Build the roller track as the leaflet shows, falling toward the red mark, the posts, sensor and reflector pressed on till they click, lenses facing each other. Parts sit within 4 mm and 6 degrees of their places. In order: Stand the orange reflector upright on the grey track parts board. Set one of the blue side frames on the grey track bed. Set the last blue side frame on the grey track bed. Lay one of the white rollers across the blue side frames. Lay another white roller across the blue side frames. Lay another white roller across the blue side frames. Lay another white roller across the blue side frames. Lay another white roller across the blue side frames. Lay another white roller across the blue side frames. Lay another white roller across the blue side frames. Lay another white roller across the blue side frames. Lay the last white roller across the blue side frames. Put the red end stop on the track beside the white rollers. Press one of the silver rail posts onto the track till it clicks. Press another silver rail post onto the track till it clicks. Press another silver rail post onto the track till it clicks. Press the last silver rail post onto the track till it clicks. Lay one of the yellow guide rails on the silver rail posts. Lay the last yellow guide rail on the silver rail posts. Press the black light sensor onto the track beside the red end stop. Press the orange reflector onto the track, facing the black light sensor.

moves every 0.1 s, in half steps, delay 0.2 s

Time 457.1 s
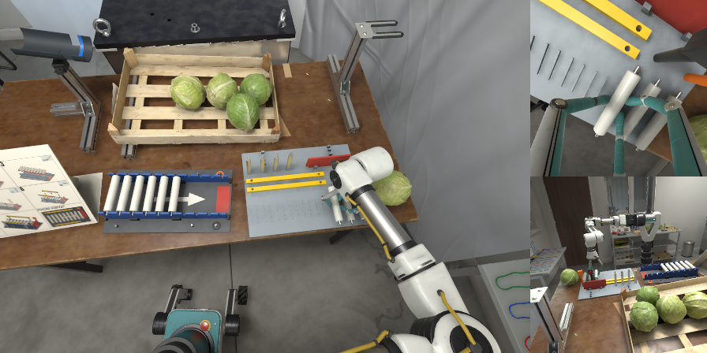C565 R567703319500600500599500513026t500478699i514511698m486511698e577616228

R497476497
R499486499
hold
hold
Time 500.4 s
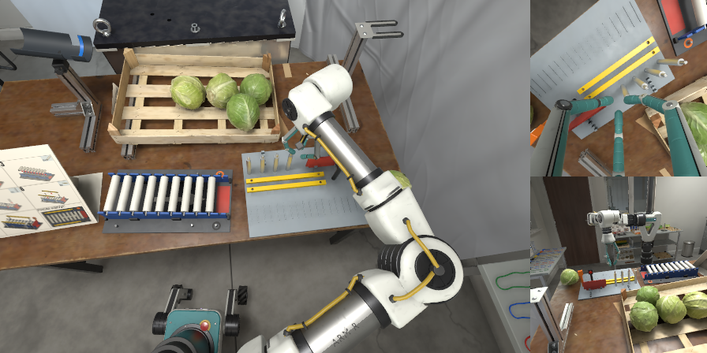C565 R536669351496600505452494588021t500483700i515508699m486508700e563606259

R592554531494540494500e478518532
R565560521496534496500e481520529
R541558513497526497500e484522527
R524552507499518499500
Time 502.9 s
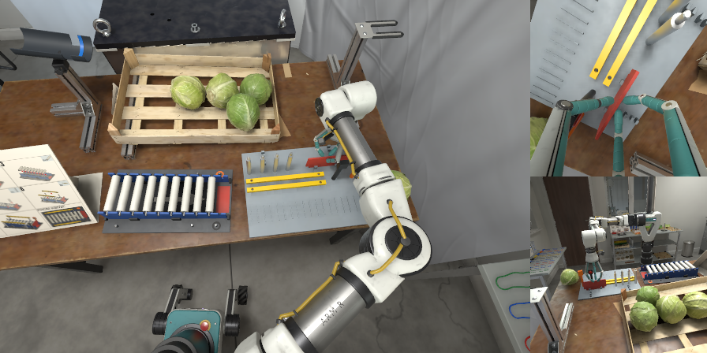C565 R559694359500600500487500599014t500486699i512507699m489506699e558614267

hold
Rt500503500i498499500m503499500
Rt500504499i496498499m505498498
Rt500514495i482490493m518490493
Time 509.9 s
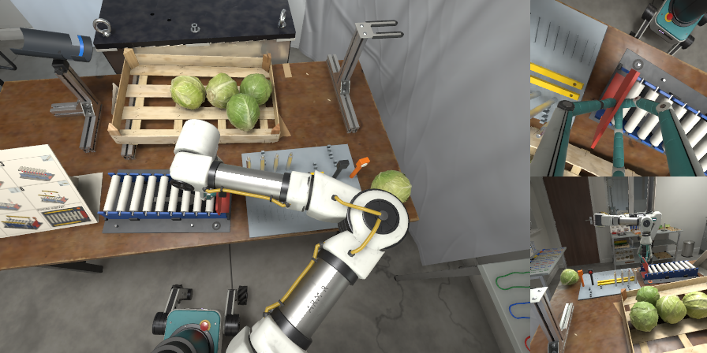C565 R466684321498600502400498499000t500489698i504502697m496502697e548606277

R499516499
R499512499m521471482
R497508500
R499506501496500499500
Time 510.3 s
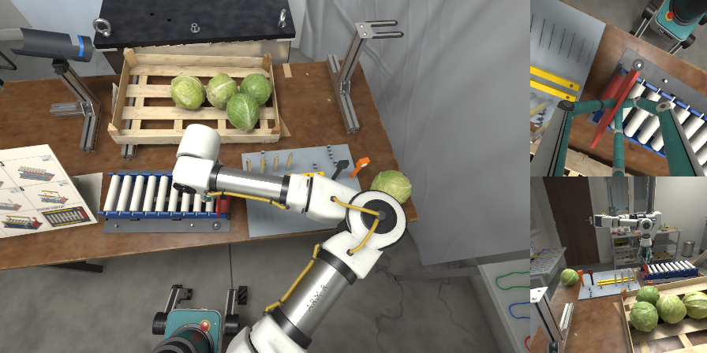C565 R466687321498600501400498498000t500489698i504502697m496502697e548608277

R497506506492500500500
R497508508489500500500i481473485m521472483
R498508510492502500500
R497506508
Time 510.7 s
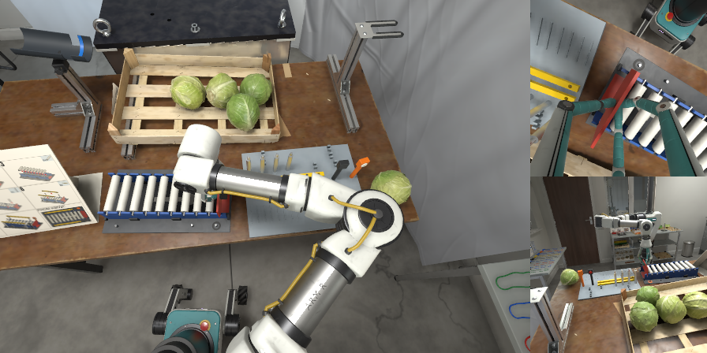C565 R466689321498600498400498499000t500489698i504502697m496502697e547609279

R497508503503500500500
R499510496508500500500
R499512490511500500500
R499512487511500500500
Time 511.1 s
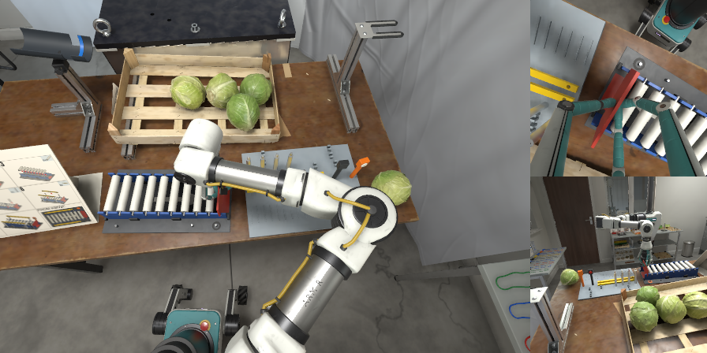C565 R466691323498600496400498499000t500489698i505501697m496502697e546610279

R499508490
hold
hold
hold
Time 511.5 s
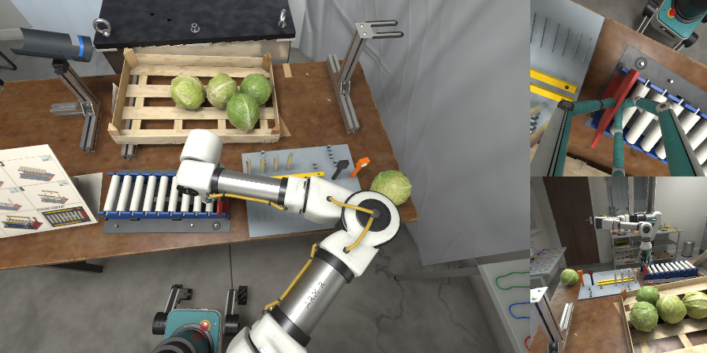C565 R466693322498600502400498499000t500489698i505501697m496502697e548611278

Rt500519493i489488494m512488493
R499500499t500501500i500500501m500500501
Rt500499500i501500500m499500500
Rt500498500i501500500m499500500
Ri501500499m499500499
hold
R497486497
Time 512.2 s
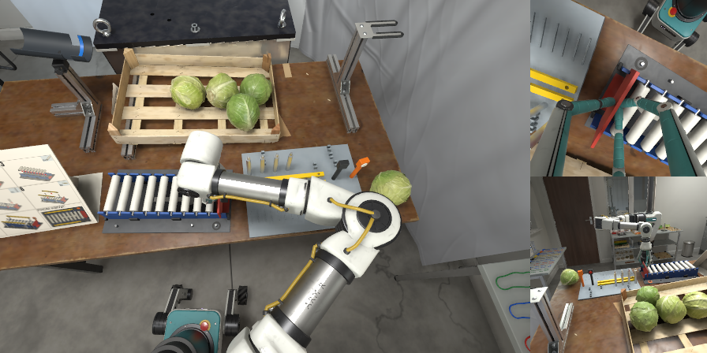C565 R466694321498600502400498499005t500486698i506503698m495503697e548611278

R497466497i500499500
R500438500500502500500t500494500i508504501m492503501e506470492
R506412506500508500500t500491500i510505501m490505501e506458489
R521400519499514499500t500493501i508505502m491505502e506452486
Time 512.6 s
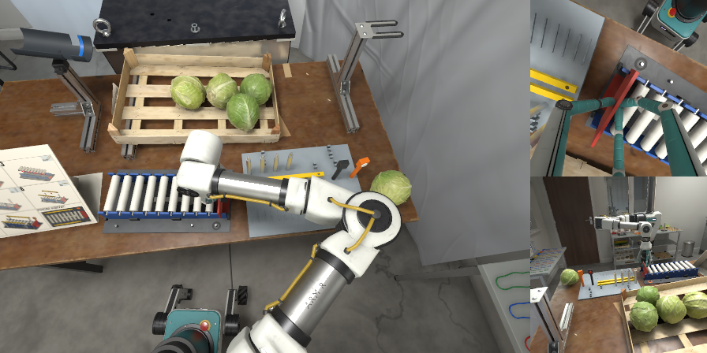C565 R466691321498600502400498499007t500486698i507503697m494504697e548609277

R545402537499522499500t500499501i504503501m495503501e512458480
R569420556499526499500t500502501m498502501e514468478
R585446570499528499500e519488479
R595468577499530499500e516500485
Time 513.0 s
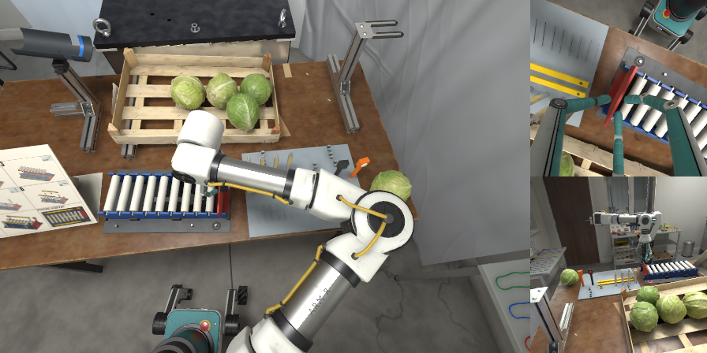C565 R469677325498600502400498506027t500478699i517509699m484509699e549603275

R599486582497530497500i500501501e509504492
R598496583499530496500
R595506577500528497500m499500500
R581518563500524497500
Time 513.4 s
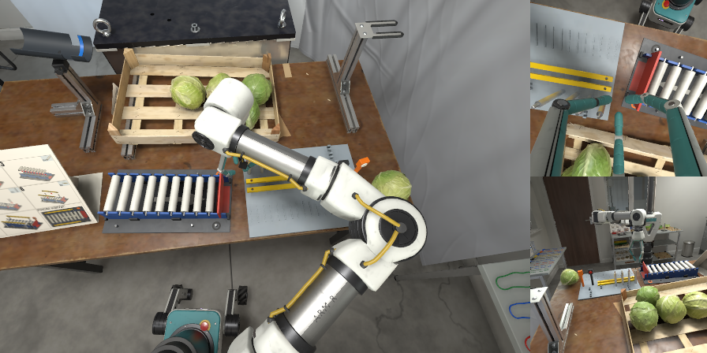C565 R485670337499600500403499523027t500480700i517510699m483510699e551601273

R562526549500516497500
R536522529501510499500
R514514511501504499500
hold
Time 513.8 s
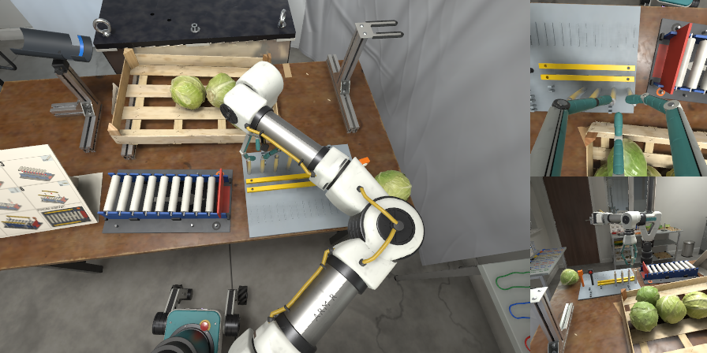C565 R500673349500600499407500537028t500480700i517510700m482510699e551603273

hold
hold
hold
R494502500
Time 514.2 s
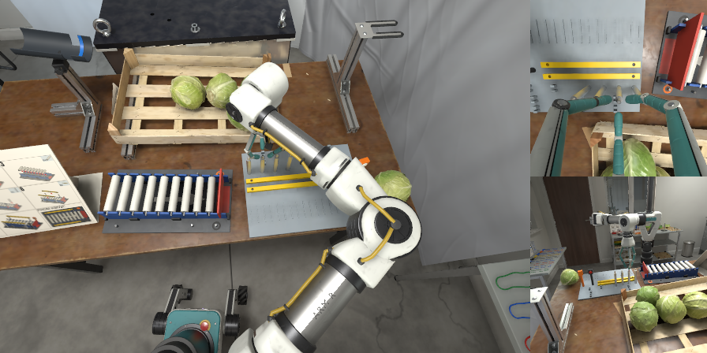C565 R502675351500600500408500539028t500480700i517510700m482510699e551604273

R493510501
R493528501
R496544501
R497552500
R499548499
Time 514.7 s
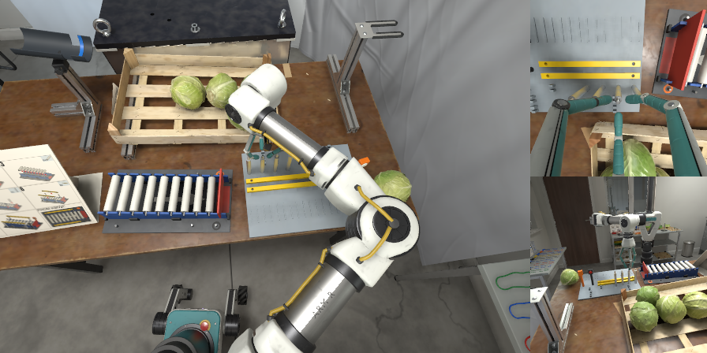C565 R501677352500600500408500539028t500480700i517510700m482510699e551605274

R497530497
R497514497
hold
Rt500503500i497498500m502499500
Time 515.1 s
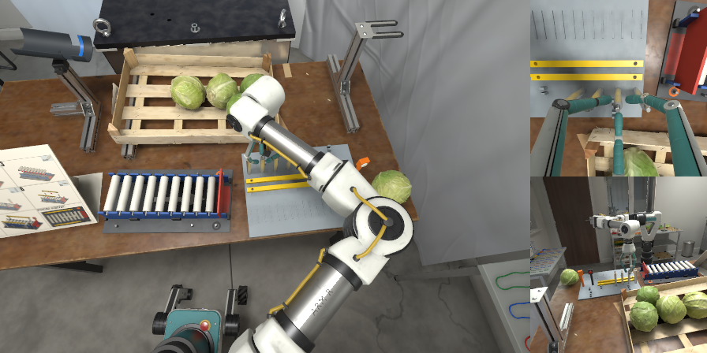C565 R501685352500600500408500539028t500480700i517511700m482510699e551609274

Rt500505500i495497500m504498500
Rt500505500
Rm504498500
Rt500506498i492495497m507496498
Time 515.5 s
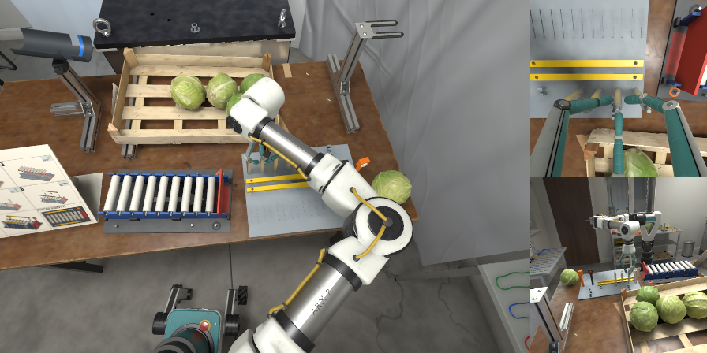C565 R501686352500600500408500539020t500484700i514508700m485508699e551609274

Rt500501500i500499500m501499500
Ri500499500
Rt500507498i491495497m508496497
Rt500515495i481489492m518490493
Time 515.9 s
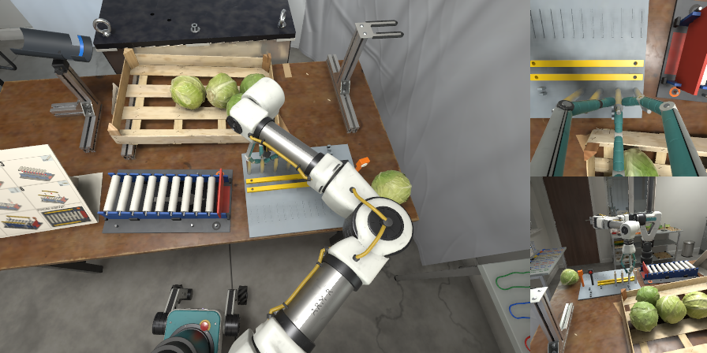C565 R501686352500600500408500539014t500486699i511507699m488507699e551609274

Rt500518493i477487489m522487490
Rt500519492i475485488m524486489
Rt500524490i470482484m530483485
Rt500524490i469481483m531482484
